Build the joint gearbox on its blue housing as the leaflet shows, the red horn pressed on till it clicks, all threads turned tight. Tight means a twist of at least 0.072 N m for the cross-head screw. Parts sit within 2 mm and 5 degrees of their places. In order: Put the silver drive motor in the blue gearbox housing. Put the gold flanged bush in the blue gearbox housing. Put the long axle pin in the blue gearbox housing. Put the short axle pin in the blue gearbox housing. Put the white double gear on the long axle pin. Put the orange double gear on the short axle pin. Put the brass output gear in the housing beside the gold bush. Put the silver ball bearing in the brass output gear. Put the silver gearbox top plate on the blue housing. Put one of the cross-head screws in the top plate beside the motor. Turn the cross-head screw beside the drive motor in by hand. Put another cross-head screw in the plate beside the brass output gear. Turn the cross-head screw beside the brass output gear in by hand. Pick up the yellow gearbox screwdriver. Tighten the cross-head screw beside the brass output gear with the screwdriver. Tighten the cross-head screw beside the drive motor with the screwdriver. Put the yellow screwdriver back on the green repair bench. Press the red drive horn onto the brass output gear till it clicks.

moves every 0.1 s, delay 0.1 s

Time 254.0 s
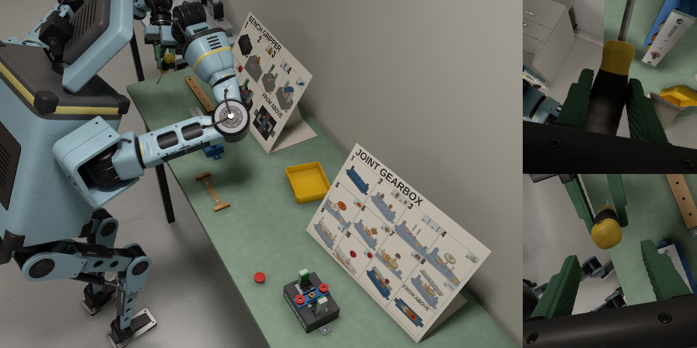C547 R426723576462582542591525533058e476719494 L419741583511567427590523536032e339719641

hold
hold
R497507506500500500500
R494514512
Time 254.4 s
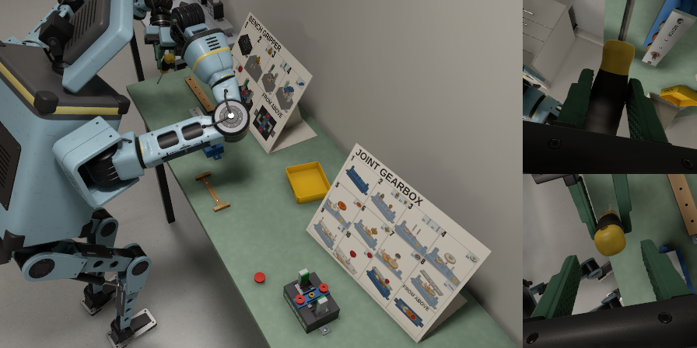C547 R425724576462582543591524535058e476719495 L419742583511567427590524536032e339719641

R492518513
R491517511
R491517509
R492516508
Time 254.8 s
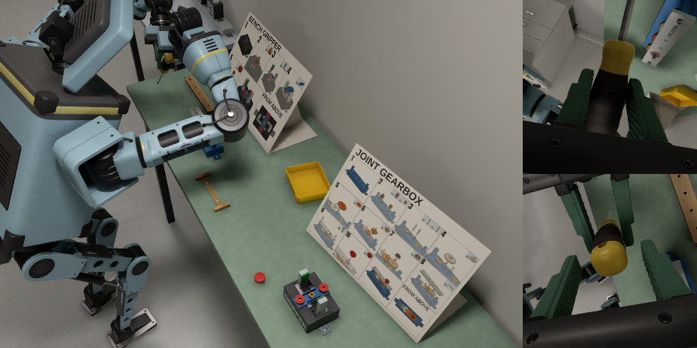C547 R422731581462582542590524535058e475722498 L419742583511567427590524536032e339719641

R496510505
hold
R500500500
R500500499501499500460
